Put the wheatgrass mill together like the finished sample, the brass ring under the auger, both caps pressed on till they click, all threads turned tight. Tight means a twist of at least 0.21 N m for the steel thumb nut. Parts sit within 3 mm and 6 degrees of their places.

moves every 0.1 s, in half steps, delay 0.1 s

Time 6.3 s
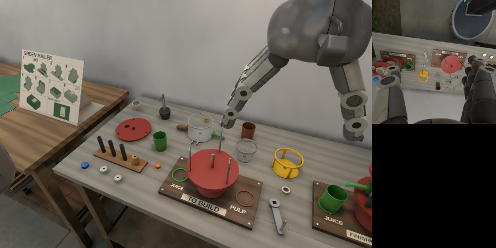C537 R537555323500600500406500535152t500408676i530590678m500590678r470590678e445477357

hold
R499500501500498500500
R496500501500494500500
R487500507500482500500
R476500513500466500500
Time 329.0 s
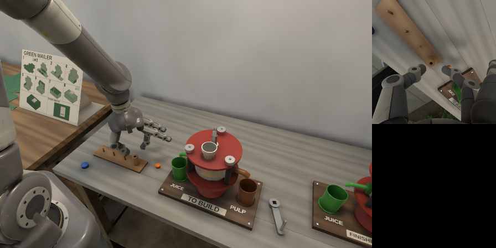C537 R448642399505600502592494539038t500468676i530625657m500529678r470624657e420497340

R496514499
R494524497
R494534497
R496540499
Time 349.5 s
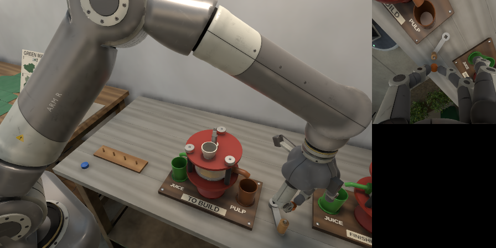C537 R563632331502600501591498542014t500481676i530599675m500518678r470595676e474520341

R499560501
R499538504
R499516501
hold
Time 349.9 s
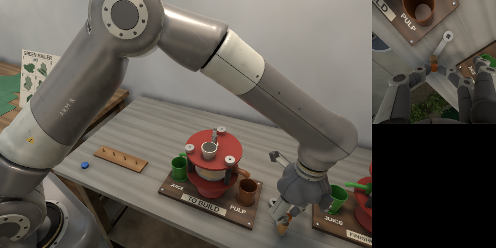C537 R563641331502600501591497541014t500481676i530599675m500518678r470595676e477523342

hold
hold
R500502503
R500504503
R500506503
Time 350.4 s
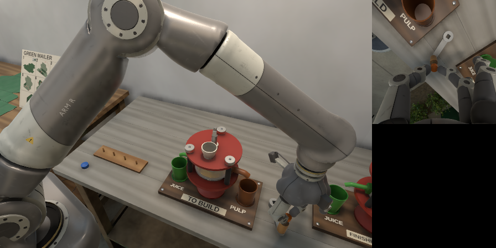C537 R563642331503600501591497541014t500481676i530599675m500518678r470595676e477523342

R500508500
R500508500
R500508500
R500506500
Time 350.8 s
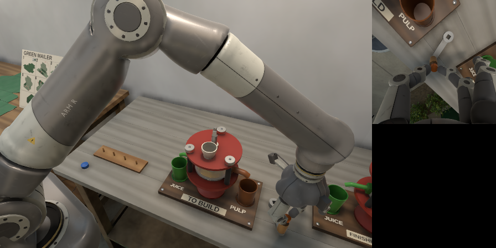C537 R563644331503600501591497541014t500481676i530599675m500518678r470595676e477524343

R500506500
R500506500
R500506500
R500504500
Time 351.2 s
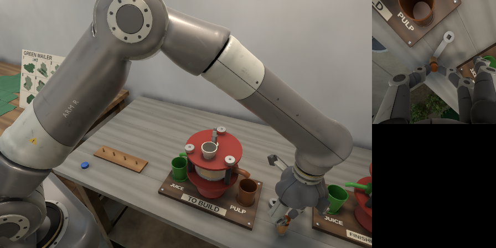C537 R563645331503600501591497541014t500481676i530599675m500518678r470595676e478524343

R500504500
R500504500
R500504500
R500504500
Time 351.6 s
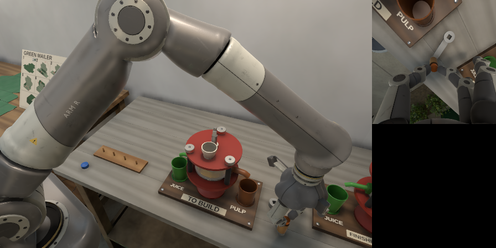C537 R563646331503600501591497541014t500481676i530599675m500518678r470595676e478525343

hold
hold
hold
Rt500504499m500493498
Rt500499500m500499500
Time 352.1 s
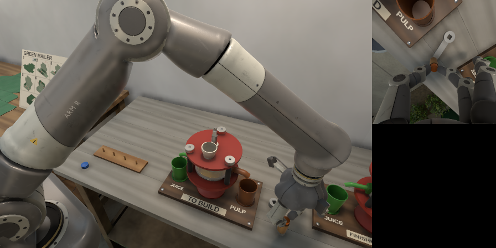C537 R563646331503600501591497541014t500481676i530599675m500518678r470595676e478525343

Rt500498500m500501500
Rt500497500m500503500
Rt500497500m500504500
Rt500495500i500507496m500504500r500509496
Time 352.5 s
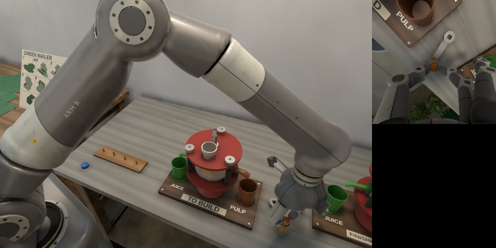C537 R563646331503600501591497541019t500478676i530599675m500521679r470595676e478525343

Ri500515491r500517491
Ri500519487r500517490
Ri500516488r500516489
Ri500511491r500514489
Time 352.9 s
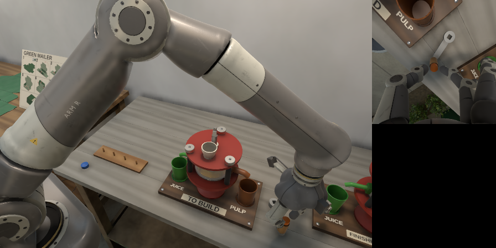C537 R563646331503600501591497541026t500474676i530615665m500524679r470611667e478525343

R500496500r500511492
R500488500500500503500i500504497r500507495
R501482501499500504500
R501482501499500504500i500501499
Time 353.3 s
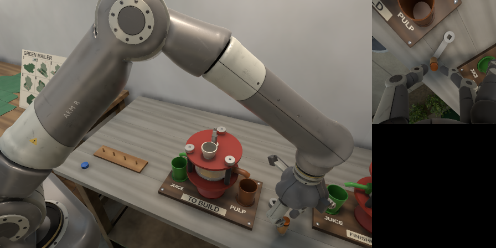C537 R563645331501600501591498541027t500474676i530624657m500524679r470624657e478525343

R501488501
R501494501499500501500
R500498500
hold
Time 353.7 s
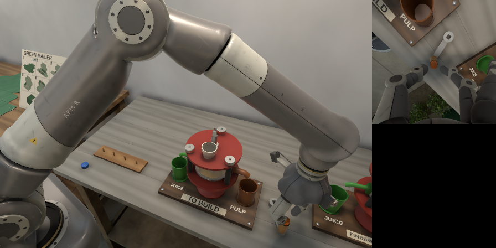C537 R563642331500600500591500541027t500474676i530624657m500524679r470624657e478525343

Rt500506500m500494500
hold
Rt500506500m500494500
Rt500506499m500494499
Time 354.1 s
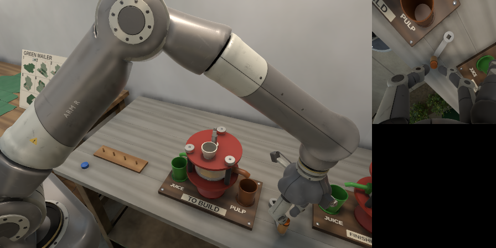C537 R563642331500600500591500541018t500478676i530624657m500519679r470624657e478525343

Rt500506500m500494500
Rt500505500m500494500
Rt500505500m500495500
Rt500505500m500494500
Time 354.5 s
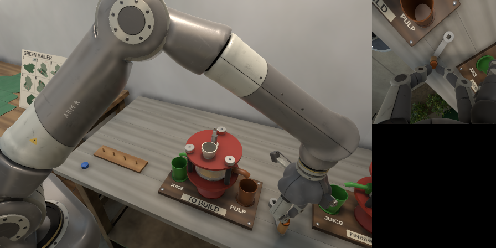C537 R563642331500600500591500541004t500485676i530624657m500512678r470624657e478525343

Rt500505500m500495500
Rt500501499m500498499
R500502500t500507497i500498502m500490495r500499501
R500504500t500514494i500493506m500478489r500496504
R500506500t500516493i500493506m500476488r500492507e501506507
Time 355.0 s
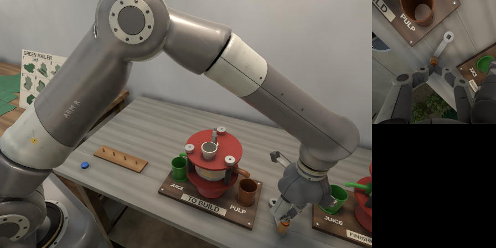C537 R563642331500600500591500541000t500488675i530624657m500508678r470624658e478525343

R500508500t500510496i500492506m500485493r500491507
R500508500t500502499i500492506m500495498r500492506
R500510500t500501499i500492506m500497499r500492506
R500512500t500501499i500492505m500498499r500494504
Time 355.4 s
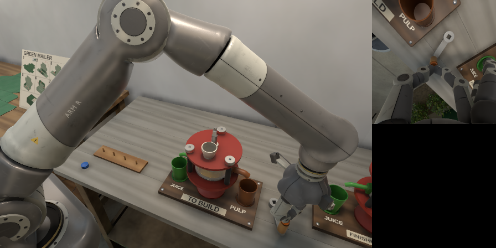C537 R564643331500600500591500541000t500489676i530614666m500507677r470614666e479526344

R500514500i500496503r500498501
R497516500t500502499i500498501r500502498
R497518500i500500499m500499500r500501499
R497520500t500501499i500501499r500499500
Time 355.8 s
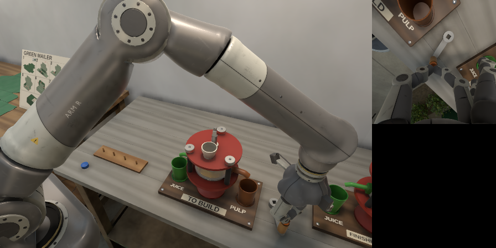C537 R564644331501600500591500541000t500487675i530608670m500506676r470611668e479526344

R497524500m500500501
R497524500t500509496i500503498m500488496r500501500
R496526499t500518492i500499501m500477489r500499501
R496528499t500522489i500493504m500471484r500493504
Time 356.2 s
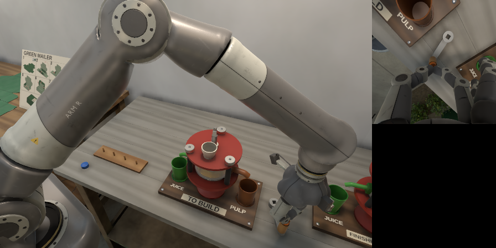C537 R564644332501600500591499541000t500487675i530610668m500506675r470610668e479526344

R496532499i500492505r500494504
Rt500522490i500492505r500493504
R496532499i500492504m500471485r500493503
Rr500496502
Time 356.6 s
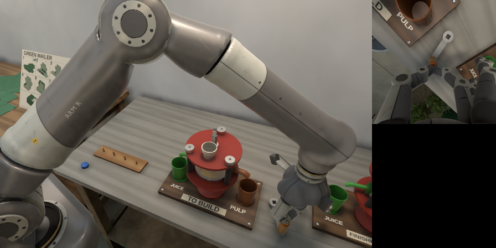C537 R564645332501600500591499541000t500488674i530603673m500505674r470604672e479526344

Rt500496501i500524483m500504504r500524483
Ri500527482m500502504
R496528499
R493518499t500498501
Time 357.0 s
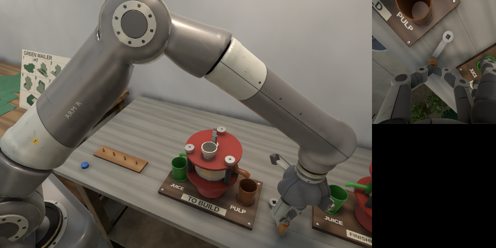C537 R564645332501600500591499541000t500486675i530617663m500505674r470618662e479526344

R493498499t500498501
R496470501t500505498i500499501m500498500r500499501
R499450516500500500500t500503499i500499501m500500499
R502446535501500499500t500495500m500510500r500499501
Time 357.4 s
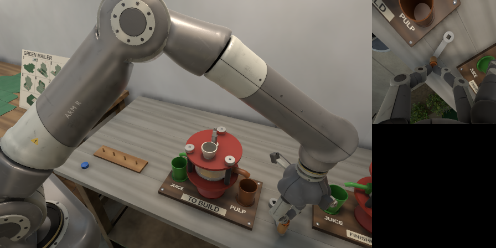C537 R564640332500600500591500541000t500485675i530624658m500505677r470624657e476524344

R504464558503500497500t500484501i500501499m500522502r500501499
R507486575501498496500t500481501m500524502
R504496575501498496500
R503500562501500496500
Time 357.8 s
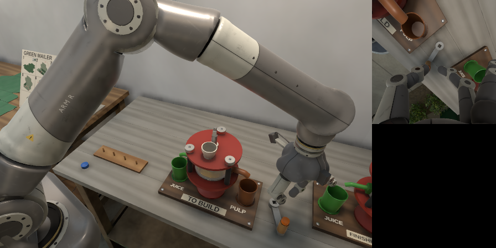C537 R565634343502600501591497542027t500473676i530624658m500523678r470624657e474522346

R502506538t500497500
R501514518
R501518504
R501518499
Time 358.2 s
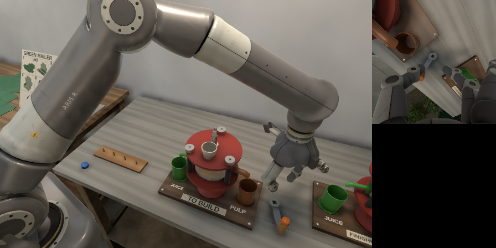C537 R565635353504600501591496542042t500466676i530625657m500532678r470625657e473524350

R500512500
R500506500
hold
R499500499
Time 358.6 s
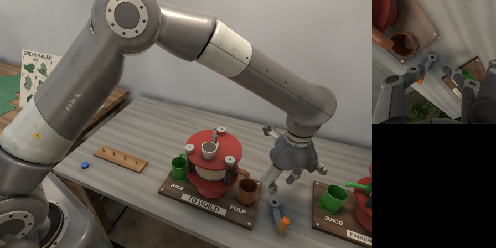C537 R565638353504600502591496542042t500466676i530625657m500532678r470625657e474525350

hold
R500502500
R500508500
R500520500
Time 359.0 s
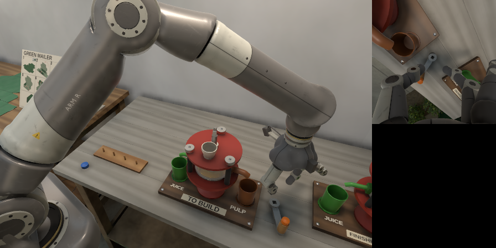C537 R565638353504600502591495542042t500466676i530625657m500532678r470625657e474525350

R500534500e509516511
R500542500
R500546500
R499546499
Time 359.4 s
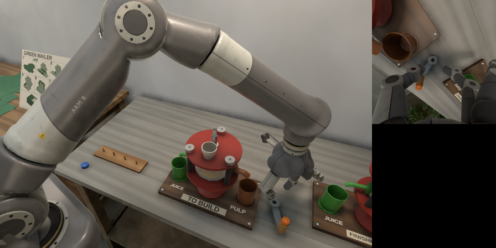C537 R565647353504600502591496542042t500466676i530625657m500532678r470625657e477529352

R499546499
R500544500
R500542500
R499536501
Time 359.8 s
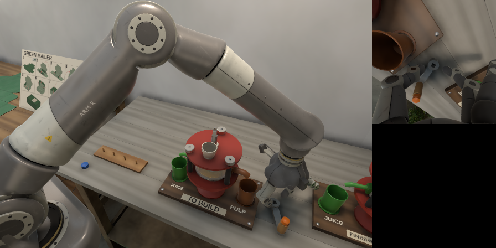C537 R565656352504600502591496542042t500466676i530625657m500532678r470625657e479532353

R499524501
R500512500
hold
hold
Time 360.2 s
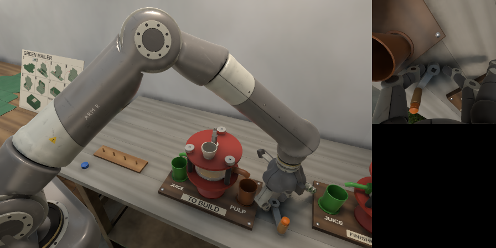C537 R565660353504600502591496542042t500466676i530625657m500532678r470625657e481535354

Rt500505500m500495500
hold
Rt500505500m500495500
Rt500505500m500495500
Rt500505500m500495500
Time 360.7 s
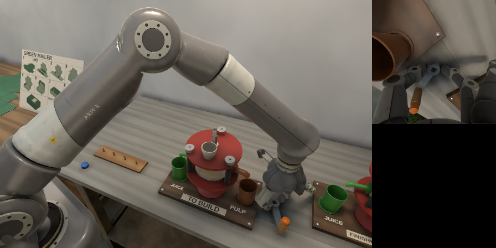C537 R565660353504600502591496542033t500470676i530625657m500527678r470625657e481535354

Rt500505500m500495500
Rt500504499m500494498r500499501
Rt500512496i500496504m500481493r500494505
Rt500520492i500493506m500470486r500493506
Rt500523490i500493506m500466484r500492506
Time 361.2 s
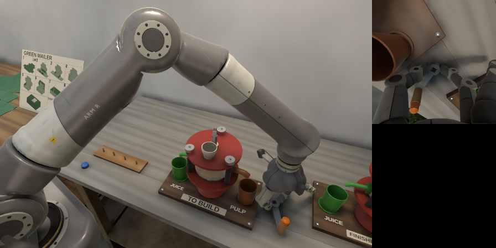C537 R565660353504600502591496542026t500473676i530623659m500523678r470622659e481535354

Rt500523491i500492506r500492506
Ri500492506r500492506
Ri500492506r500492505
Ri500492505m500466484r500492505
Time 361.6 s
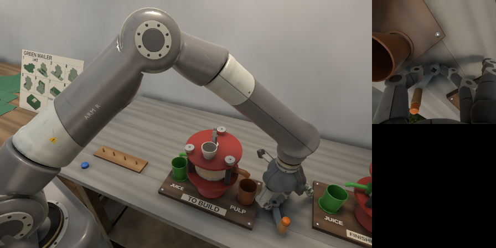C537 R565660353504600502591496542025t500474675i530613666m500523678r470612667e481535354

Ri500492505r500492505
R500494500r500492505
R500486500i500494504r500492505
R500466500i500495503r500493504
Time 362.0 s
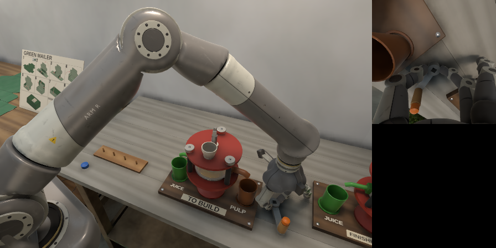C537 R565660353504600502591495542025t500474675i530605672m500523678r470602673e481534353

R500438500
R500412500i500499500r500498501
R499398501
R492392503500494500500i500499500e460456492
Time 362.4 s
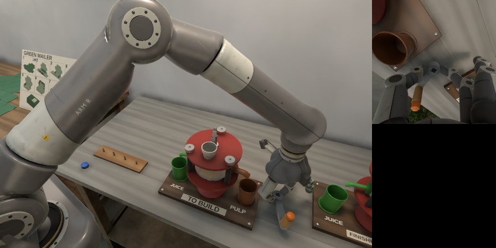C537 R565648353505600502591495542025t500474675i530600674m500523678r470597676e477528352

R480392506499486501500i500497501r500499500e453452490
R460394514497472500500
R439396521496456499500i500496501r500499500
R419398527496444499500
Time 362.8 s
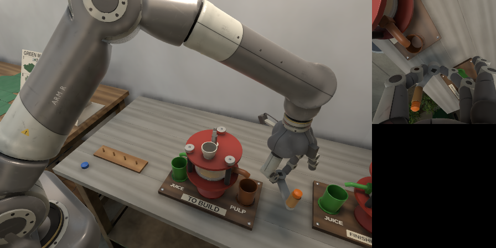C537 R561624354505600502585495552025t500474675i530598675m500523678r470596676e466517348

R411400530496438499500
R412402529494436497500
R412402529494436497500
R410410531496436499500
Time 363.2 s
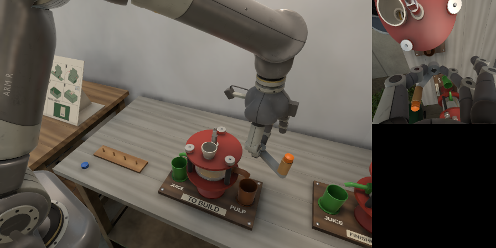C537 R542602360507600502554494584025t500474675i530595676m500523678r470596676e446502338

R407422531497434497500
R412444529497438497500
R424470526499446499500
R446492520499460499500
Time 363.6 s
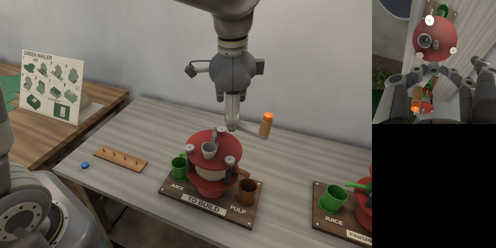C537 R523585366510599504509495599025t500474675i530595676m500523678r470596676e429494323

R472502511500476500500
R487508507
R496516501499498501500
R499514501
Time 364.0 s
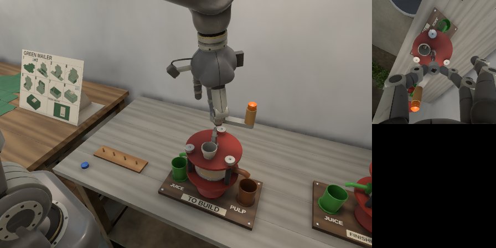C537 R515585369509599506489495599025t500474675i530595676m500523678r470596676e425493318

hold
R500500500
hold
hold
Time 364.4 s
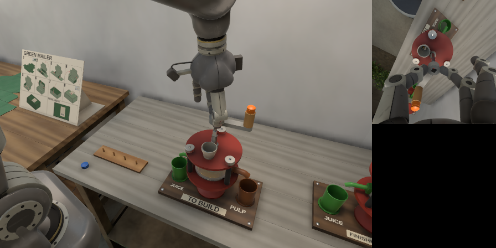C537 R515586369509599506489496599025t500474675i530595676m500523678r470596676e425493319

R500500500500498500500
R501504499500496500500
R503506500499496499500
R503508500
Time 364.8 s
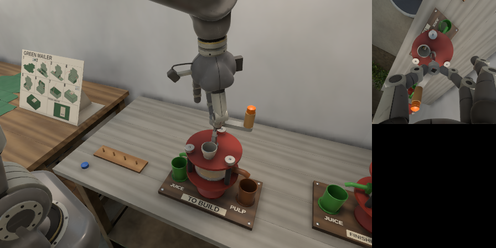C537 R515587369509599506487496599025t500474675i530595676m500523678r470596676e425493319

R500510500
R499510499
R500510500
R500510500
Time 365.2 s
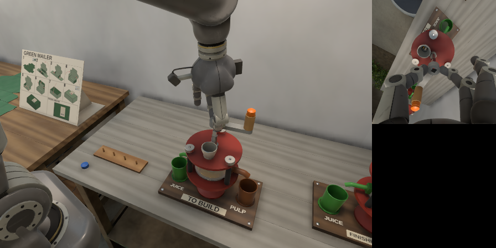C537 R515589369509599505486496599025t500474675i530595676m500523678r470596676e426493320

R500510500
R500510500
R500510500
R500510500
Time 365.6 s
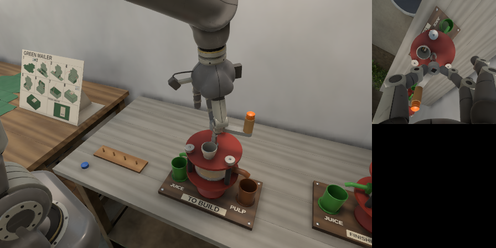C537 R515592369509599505486496599025t500474675i530595676m500523678r470596676e426493320

R500510500
R500508500
R499508499
R499508499
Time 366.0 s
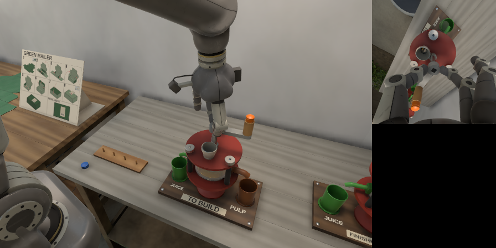C537 R515594369509599505486496599025t500474675i530595676m500523678r470596676e427494321

R500508500
R500508500
R500506500
R500506500
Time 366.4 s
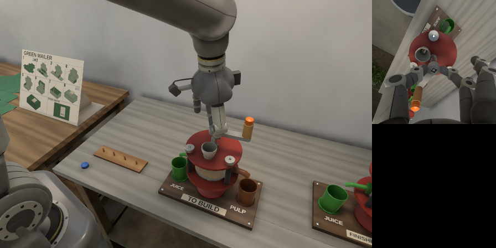C537 R515596369509599505486496599025t500474675i530595676m500523678r470596676e427494321

R500508500
R500508500
R500504500
hold
